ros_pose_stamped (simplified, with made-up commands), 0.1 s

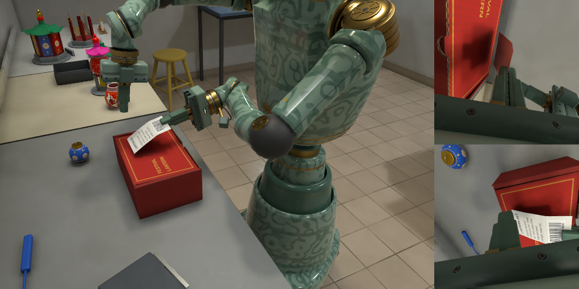R 571 -52 194, 18 10 -98, -98 1 -18, 0. L 479 13 160, 98 3 -21, 21 3 98, 0. Base. Camera 663 776 599, -33 -76 -55, -92 40 0
right_pose: {position: {x: 0.5713, y: -0.0520, z: 0.1939}, orientation: {x: -0.703, y: 0.703, z: -0.030, w: 0.100}}
right_gripper: {position: 0.0000}
left_pose: {position: {x: 0.4791, y: 0.0132, z: 0.1603}, orientation: {x: 0.536, y: 0.563, z: 0.447, w: 0.442}}
left_gripper: {position: 0.0000}
base: {forward: 0.0000, left: 0.0000, turn_left: 0.000}

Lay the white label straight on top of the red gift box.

right_pose: {position: {x: 0.5713, y: -0.0514, z: 0.1942}, orientation: {x: -0.703, y: 0.703, z: -0.030, w: 0.101}}
left_pose: {position: {x: 0.4782, y: 0.0075, z: 0.1575}, orientation: {x: 0.538, y: 0.563, z: 0.445, w: 0.443}}
base: {forward: 0.0001, left: 0.0001, turn_left: 0.000}
